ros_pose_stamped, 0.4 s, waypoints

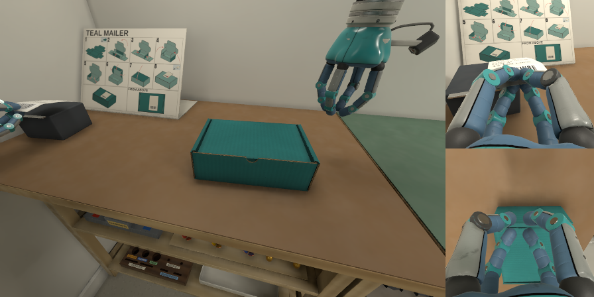R 520 -124 137, 0 0 -100, -75 66 0, 16, tips 0 -15 123, 15 0 123, 0 15 123, -15 0 123. L 420 559 111, 98 -17 9, -19 -69 69, 0, tips 0 7 123, 7 0 123, 0 -7 123, -6 0 124. Base. Head 13 34. Camera 162 19 258, 81 18 -56, 22 -98 0
right_pose: {position: {x: 0.5200, y: -0.1241, z: 0.1368}, orientation: {x: -0.412, y: 0.911, z: 0.000, w: 0.003}}
right_gripper: {position: 0.0161}
right_thumb: {thumb_x: 0.0000, thumb_y: -0.0150, thumb_z: 0.1230}
right_index: {index_x: 0.0147, index_y: 0.0000, index_z: 0.1233}
right_middle: {middle_x: 0.0000, middle_y: 0.0146, middle_z: 0.1230}
right_ring: {ring_x: -0.0149, ring_y: 0.0000, ring_z: 0.1235}
left_pose: {position: {x: 0.4200, y: 0.5594, z: 0.1114}, orientation: {x: 0.643, y: 0.198, z: 0.658, w: 0.337}}
left_gripper: {position: 0.0003}
left_thumb: {thumb_x: 0.0000, thumb_y: 0.0071, thumb_z: 0.1226}
left_index: {index_x: 0.0073, index_y: 0.0000, index_z: 0.1226}
left_middle: {middle_x: 0.0000, middle_y: -0.0066, middle_z: 0.1232}
left_ring: {ring_x: -0.0063, ring_y: 0.0000, ring_z: 0.1236}
base: {forward: 0.0000, left: 0.0000, turn_left: 0.000}
head: {pan: 0.220, tilt: 0.599}

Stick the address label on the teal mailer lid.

right_pose: {position: {x: 0.5200, y: -0.1238, z: 0.1370}, orientation: {x: -0.411, y: 0.911, z: 0.000, w: 0.003}}
right_gripper: {position: 0.0164}
right_thumb: {thumb_x: 0.0000, thumb_y: -0.0149, thumb_z: 0.1230}
right_index: {index_x: 0.0146, index_y: 0.0000, index_z: 0.1234}
right_middle: {middle_x: 0.0000, middle_y: 0.0151, middle_z: 0.1230}
right_ring: {ring_x: -0.0148, ring_y: 0.0000, ring_z: 0.1235}
left_pose: {position: {x: 0.4096, y: 0.4518, z: 0.1221}, orientation: {x: 0.647, y: 0.203, z: 0.653, w: 0.336}}
left_gripper: {position: 0.0000}
left_thumb: {thumb_x: 0.0000, thumb_y: 0.0001, thumb_z: 0.1186}
left_index: {index_x: -0.0022, index_y: 0.0005, index_z: 0.1174}
left_middle: {middle_x: 0.0000, middle_y: 0.0060, middle_z: 0.1159}
left_ring: {ring_x: 0.0071, ring_y: 0.0000, ring_z: 0.1154}
base: {forward: 0.0001, left: 0.0000, turn_left: 0.000}
